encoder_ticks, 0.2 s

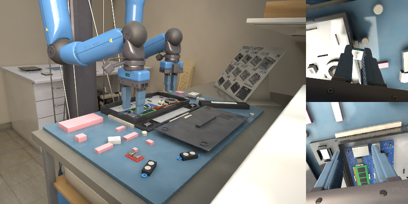R joints -13 1 108 0 -109 -78, 426 -134 61, 0 0 -100, -100 -2 0, 50. L joints -9 -12 122 0 -110 -12, 346 174 62, 0 1 -100, 35 93 1, 19. Torso joints 751. Base. Camera 879 -573 277, -62 73 -30, 75 66 5
1900,2060,3281,2051,804,1161,50,1942,1907,3437,2044,800,1916,19,751,0,0,2048

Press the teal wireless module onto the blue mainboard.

1993,2121,3208,2051,815,1062,50,1800,1956,3393,2050,795,1770,0,751,0,0,2048
